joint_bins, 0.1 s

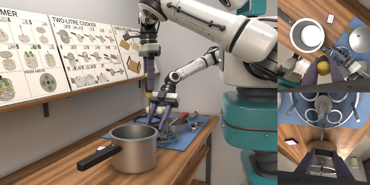R joints 84 78 -107 122 108 -34 -46, 395 -174 100, 22 67 -71, -95 31 0, 53. L joints 120 -15 -102 64 -56 87 104, 404 -141 277, 0 0 -100, 50 -87 0, 29. Torso joints 375. Base. Camera 194 789 412, 26 -95 -16, -97 -26 -3

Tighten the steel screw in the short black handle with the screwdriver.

128 128 128 128 128 128 128 86 128 128 128 128 128 128 128 0 128 128 128 128
